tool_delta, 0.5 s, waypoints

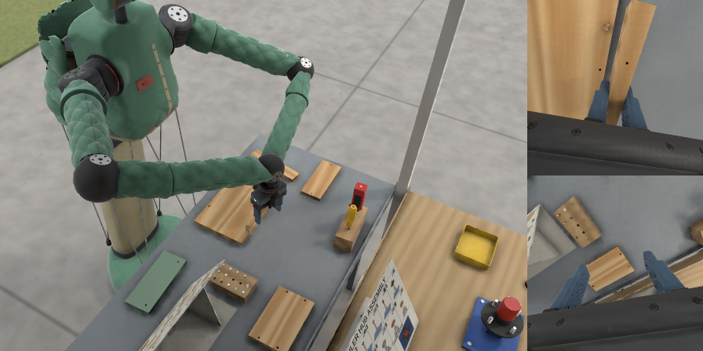R 37 1279 1099, 0 100 1, 76 0 65, 76. L 43 1521 1358, 0 100 0, 87 0 -50, 18. Base. Camera 1612, 1 71 71, 100 -2 0

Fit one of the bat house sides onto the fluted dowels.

R500500500 L499474514500499500482
